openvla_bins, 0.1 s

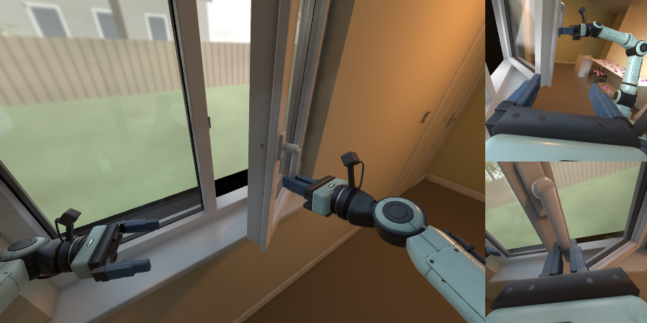R 126 50 474, -60 -22 77, 80 -26 54, 18. L -211 184 409, 98 -5 21, 21 50 -84, 94. Camera 1643, 0 -86 -51

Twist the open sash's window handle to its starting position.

130 126 130 137 130 123 81 128 128 128 128 128 128 255
